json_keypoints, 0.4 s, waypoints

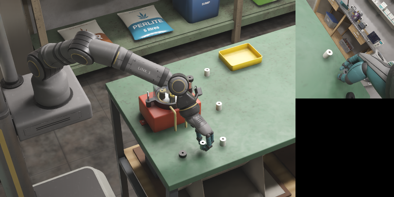R 421 -495 31, -1 1 -100, 24 -97 -1, 10, tips 13 28 104, 19 50 105, 5 51 105. Base. Camera -146 -1448 1173, 29 70 -65, 91 -41 -5
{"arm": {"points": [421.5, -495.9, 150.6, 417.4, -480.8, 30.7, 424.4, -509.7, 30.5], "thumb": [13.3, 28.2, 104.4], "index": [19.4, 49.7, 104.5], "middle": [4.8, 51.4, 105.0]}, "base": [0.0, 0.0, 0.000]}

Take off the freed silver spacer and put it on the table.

{"arm": {"points": [423.2, -498.2, 134.7, 420.6, -488.4, 14.7, 425.4, -507.8, 14.7], "thumb": [13.4, 38.0, 101.4], "index": [18.8, 45.9, 103.2], "middle": [4.6, 45.8, 103.3]}, "base": [0.0, -0.1, 0.000]}
